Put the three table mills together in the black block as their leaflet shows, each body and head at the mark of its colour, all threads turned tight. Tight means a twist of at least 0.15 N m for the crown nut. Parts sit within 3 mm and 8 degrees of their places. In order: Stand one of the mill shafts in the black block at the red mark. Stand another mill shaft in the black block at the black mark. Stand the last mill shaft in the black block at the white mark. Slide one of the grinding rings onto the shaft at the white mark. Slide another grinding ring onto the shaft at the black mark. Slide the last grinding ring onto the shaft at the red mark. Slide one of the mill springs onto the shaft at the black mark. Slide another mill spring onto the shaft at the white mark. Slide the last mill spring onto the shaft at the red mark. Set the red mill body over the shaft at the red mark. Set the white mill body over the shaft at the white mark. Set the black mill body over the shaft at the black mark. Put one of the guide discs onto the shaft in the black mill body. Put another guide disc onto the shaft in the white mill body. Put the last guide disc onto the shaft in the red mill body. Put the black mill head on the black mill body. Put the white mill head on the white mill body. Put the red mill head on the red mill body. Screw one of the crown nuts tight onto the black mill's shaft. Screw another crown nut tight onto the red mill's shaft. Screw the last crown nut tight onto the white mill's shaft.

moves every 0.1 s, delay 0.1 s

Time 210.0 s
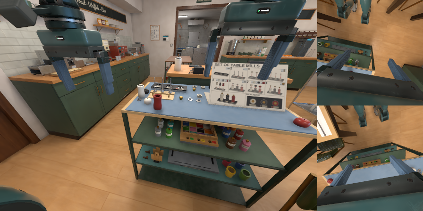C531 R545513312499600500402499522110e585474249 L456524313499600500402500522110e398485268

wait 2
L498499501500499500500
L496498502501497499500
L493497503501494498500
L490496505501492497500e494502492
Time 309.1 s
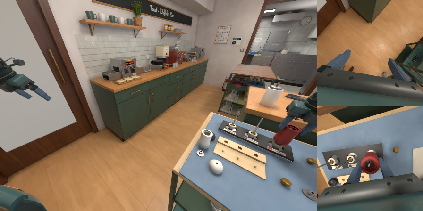C531 R644578333505598517578506438049e628529250 L354556365507593537598500481110e379520278

hold
R500500500
hold
R502502498501500502500
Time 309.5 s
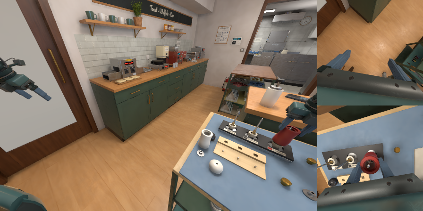C531 R644579333505598517578507438049e628529249 L354556365507593537598500481110e379520278

R503504497502500503500
R503505497502500502500
R500503499501500501500
R499501501501500501500
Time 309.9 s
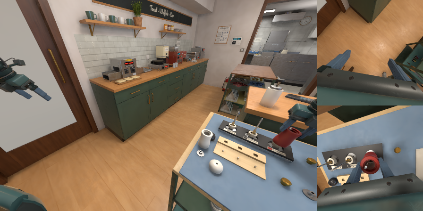C531 R645581332502598519578511438049e629530248 L354556365507593537598500481110e379520278

R499501501501500502500
hold
R499500501501500501500
R498500501
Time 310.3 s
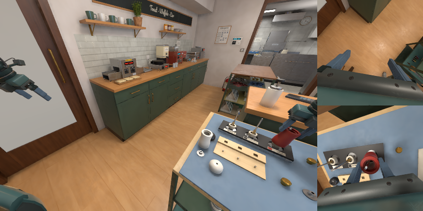C531 R645581332500598520578513438049e629531247 L354556365507593537598500481110e379520278

R498501501
R498502501499500499500
R498502502498500497500
R498503502497500495500
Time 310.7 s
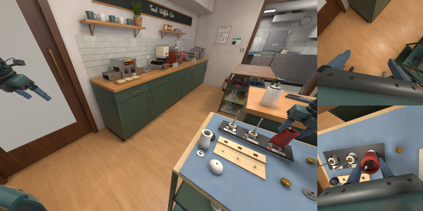C531 R644582333501598520578512438049e629531248 L354556365507593537598500481110e379520278

R498503502496500494500
R499502501497500496500
hold
R500499500
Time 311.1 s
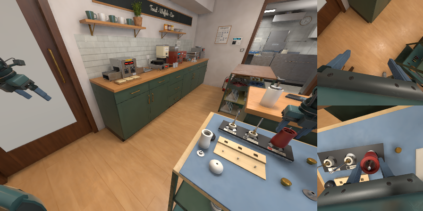C531 R643583333507599515578504438049e628530250 L354556365507593537598500481110e380520277

hold
R500500501
R500504501499500500500
R500508500498500499500
R500509500498500499500
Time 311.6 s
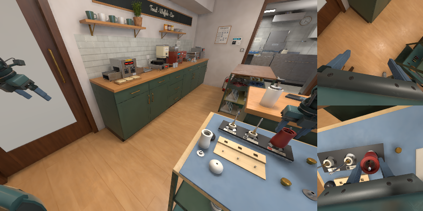C531 R643584333507599514578503438049e627530251 L354556365507593537598500481110e380520278

R500508500
R500507500499500500500
R500505500
R499503500
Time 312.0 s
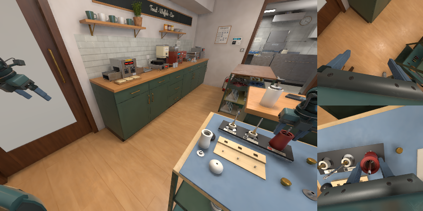C531 R643587333508599512578501438049e627531252 L354556365507593537598500481110e379520278

hold
R500500500
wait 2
R500501500
R500503500
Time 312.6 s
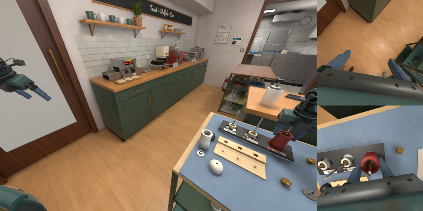C531 R643588334508599512578501438049e627531252 L354556365507593537598500481110e379520277

hold
hold
hold
R500501500500500500514
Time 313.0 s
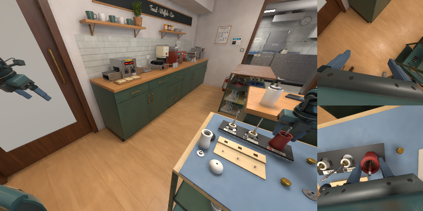C531 R643588334508599512578501438049e627532252 L354556365507593537598500481110e380520278

hold
hold
hold
R499495500
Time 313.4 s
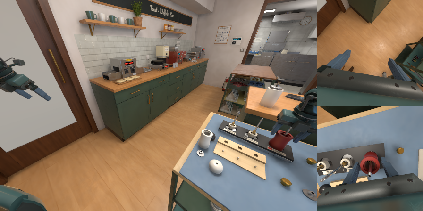C531 R643588334508599512578501438063e627532252 L354556365507593537598500481110e379520278

R498486499
R493473497e500486496
R486462496
R476460496
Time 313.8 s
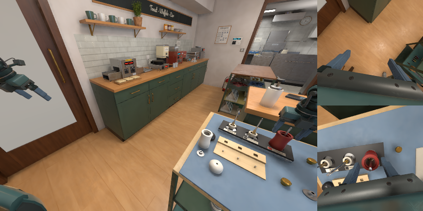C531 R642583333508599512578501438063e627529252 L354556365507593537598500481110e379520277

R465466498
R455477500500500499503
R450487502
R448497504
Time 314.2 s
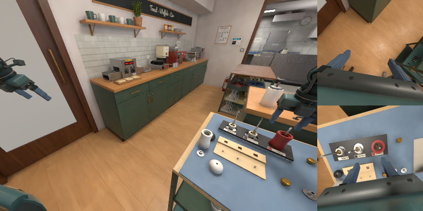C531 R628568332509599513578501438065e626523250 L354556365507593537598500481110e379520278

R447504505
R447509505500500500500e490494515
R448512505
R448513506500500500503
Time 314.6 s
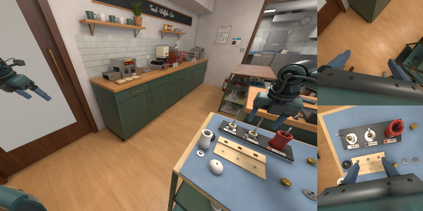C531 R605569334510599513578500438066e623521256 L354556365507593537598500481110e379520277

R449514506
R449513506501500500500
R449513505
R449513505
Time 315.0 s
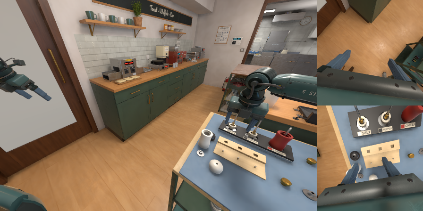C531 R583575337511599513578500437069e617521265 L354556365507593537598500481110e379520277

R450513506
R457511505e476498522
R468508504
R481505502
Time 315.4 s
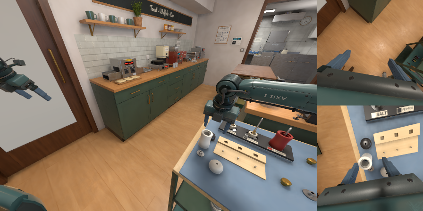C531 R563580339511599513578500438069e607521275 L354556365507593537598500481110e379520277

hold
hold
hold
R500500500
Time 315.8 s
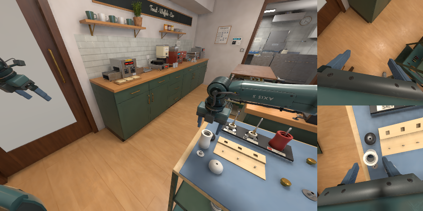C531 R558582339510599513578500437069e604521278 L354556365507593537598500481110e379520277

R501504501
R503511503500500499500
R504517503
R502521502
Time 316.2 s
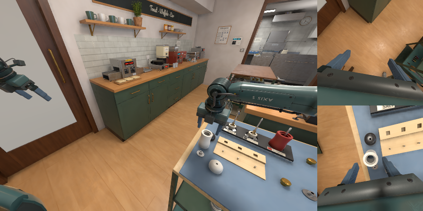C531 R558584340511599513578500437069e604522278 L354556365507593537598500481110e379520277

R501520501
R501516501
R500509500
R500504500
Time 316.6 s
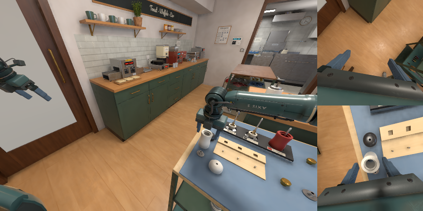C531 R559592341511598513578500437069e604526279 L354556365507593537598500481110e379520277

hold
hold
R500500500500500500460
R500500500500500500460
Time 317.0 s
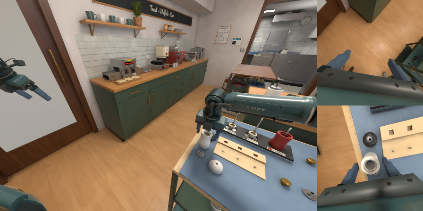C531 R559593341511598513578500437068e604526279 L354556365507593537598500481110e379520277

R500500500500500500460
R500500500500500500460
R500500500500500500490
R500500500500500500490
